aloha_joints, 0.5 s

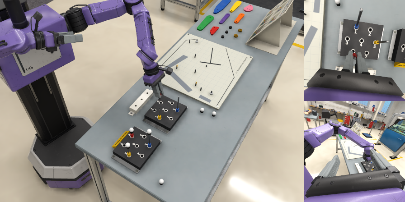R joints 137 43 82 138 69 17 32, 302 107 1195, 22 94 -25, 91 -11 40, 94. L joints 114 65 59 106 60 79 29, 555 333 892, 32 5 -95, 17 -98 0, 13. Torso joints 686. Base. Camera 1196 -322 1869, -48 46 -75, 69 72 0
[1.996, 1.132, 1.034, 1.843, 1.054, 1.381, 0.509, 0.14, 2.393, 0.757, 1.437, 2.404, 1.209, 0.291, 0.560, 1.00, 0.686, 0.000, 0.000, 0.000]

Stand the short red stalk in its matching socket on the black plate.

[1.960, 1.117, 1.026, 1.819, 1.043, 1.335, 0.537, 0.00, 2.393, 0.757, 1.437, 2.405, 1.210, 0.290, 0.559, 1.00, 0.686, 0.000, 0.000, 0.000]
